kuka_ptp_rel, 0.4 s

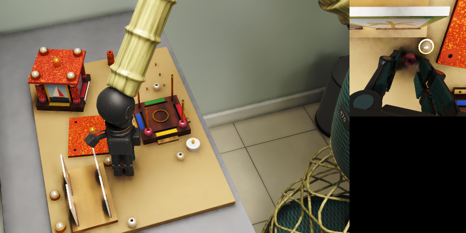R joints 127 9 31 100 -46 -44 56, 743 -33 46, -1 0 -100, -10 -99 0, 38. Torso joints 595. Camera 691 693 1077, -7 -64 -76, -99 11 0

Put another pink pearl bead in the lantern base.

PTP_REL {A1 -0.25, A2 -0.18, A3 -0.01, A4 -0.26, A5 0.04, A6 0.06, A7 -0.02}
